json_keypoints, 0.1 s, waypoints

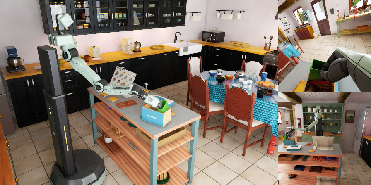R 530 -701 194, 74 14 -66, 6 -99 -14, 0, tips 20 48 148, 22 64 150, 8 52 83, -13 49 73. Base. Camera -694 -1856 1007, 60 70 -39, 76 -65 -1
{"arm": {"points": [441.7, -717.3, 273.7, 529.6, -690.9, 195.8, 530.9, -710.6, 193.0], "thumb": [19.5, 47.7, 148.0], "index": [22.2, 64.0, 149.7], "middle": [7.9, 52.1, 82.6], "ring": [-13.5, 48.6, 73.1]}, "base": [0.0, 0.0, 0.000]}

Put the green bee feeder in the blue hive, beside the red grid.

{"arm": {"points": [441.8, -717.0, 273.2, 529.3, -690.8, 194.9, 530.5, -710.5, 192.1], "thumb": [20.5, 59.7, 143.5], "index": [24.1, 52.3, 145.2], "middle": [7.9, 52.2, 79.9], "ring": [-13.5, 49.6, 71.0]}}
